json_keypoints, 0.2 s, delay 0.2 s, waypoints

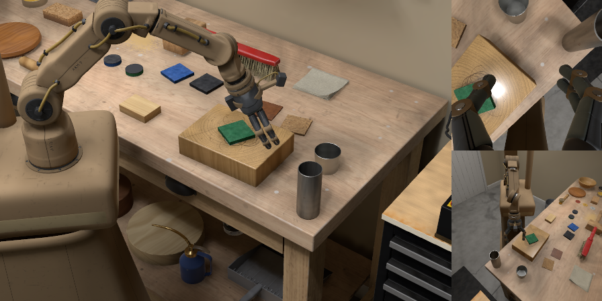R 515 -4 1024, 42 0 -91, 4 -100 2, 76, tips 0 -46 122, 10 45 123, -10 44 123. Camera 320 -1280 1986, 6 78 -62, 99 -10 -3
{"arm": {"points": [465.4, -4.4, 1133.4, 513.5, 43.7, 1023.5, 517.3, -52.0, 1025.0], "thumb": [0.0, -45.7, 122.4], "index": [9.7, 44.6, 122.8], "middle": [-9.7, 44.4, 122.9]}}

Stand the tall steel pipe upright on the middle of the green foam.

{"arm": {"points": [517.0, -88.4, 1148.2, 584.8, -54.1, 1043.8, 566.6, -147.4, 1044.7], "thumb": [0.0, -45.2, 122.3], "index": [9.7, 44.9, 122.7], "middle": [-9.7, 44.3, 122.9]}}
